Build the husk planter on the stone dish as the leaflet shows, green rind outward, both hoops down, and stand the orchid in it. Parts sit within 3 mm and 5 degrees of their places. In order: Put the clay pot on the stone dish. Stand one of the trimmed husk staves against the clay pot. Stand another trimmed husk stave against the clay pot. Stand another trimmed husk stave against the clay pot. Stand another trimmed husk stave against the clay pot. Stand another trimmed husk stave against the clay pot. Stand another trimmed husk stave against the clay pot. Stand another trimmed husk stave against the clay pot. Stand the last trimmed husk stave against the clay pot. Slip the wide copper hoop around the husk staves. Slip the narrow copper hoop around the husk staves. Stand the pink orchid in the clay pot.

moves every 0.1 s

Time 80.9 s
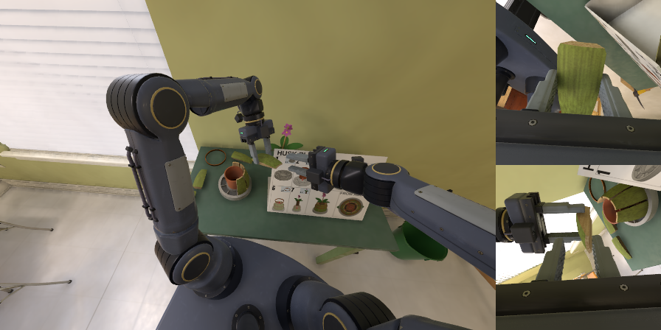C552 R530595327440547565524588459032e580529222 L513610342523584450582511556048e460534309

R495504483509501496500 L500500498499499500500
R497502492
R499500497502500499500
hold
hold
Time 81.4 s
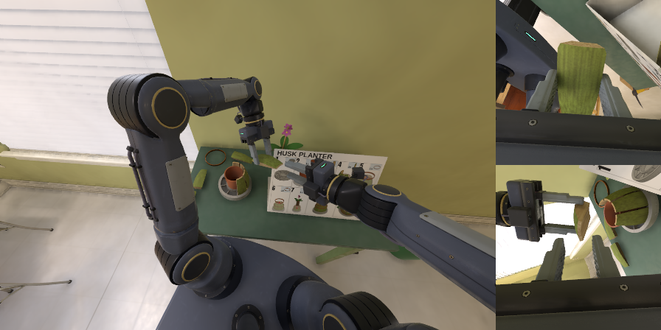C552 R529596323443543570527590467032e580531216 L513610342523583449582511557048e460534309

R498501501
R497502503
R494504506499500500500
R492506509
R490508511499499499500
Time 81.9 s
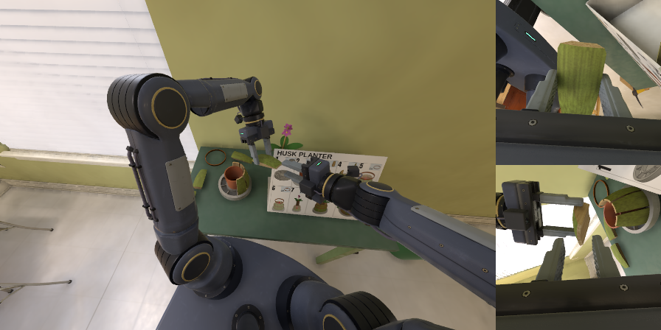C552 R527598325443544570527590466032e580529222 L513610342523583450582511557048e460534309

R490508512
R490507511
R491506509
R494504506
R497502503
